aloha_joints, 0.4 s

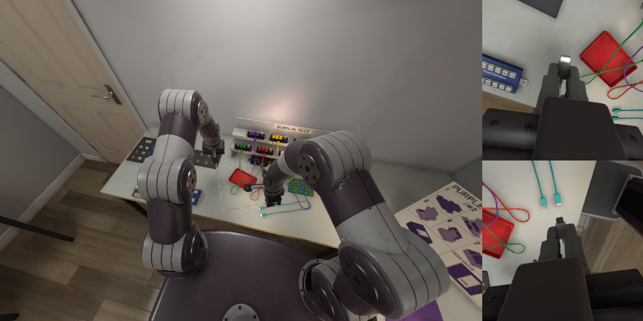R joints -32 9 52 98 -8 22 108, 328 -33 203, 1 -5 -100, -93 -38 1, 11. L joints 8 38 20 92 -4 21 9, 504 256 201, 14 4 -99, 23 -97 -1, 13. Torso joints 841. Base. Camera 14 17 907, 57 13 -81, 22 -98 0
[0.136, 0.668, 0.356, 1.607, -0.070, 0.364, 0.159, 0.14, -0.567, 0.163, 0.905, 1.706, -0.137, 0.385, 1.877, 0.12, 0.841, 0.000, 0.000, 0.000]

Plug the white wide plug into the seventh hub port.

[-0.116, 0.596, 0.396, 1.679, -0.120, 0.339, 0.406, 0.00, -0.236, 0.106, 0.881, 1.836, -0.195, 0.305, 1.290, 0.00, 0.841, 0.000, 0.000, 0.000]
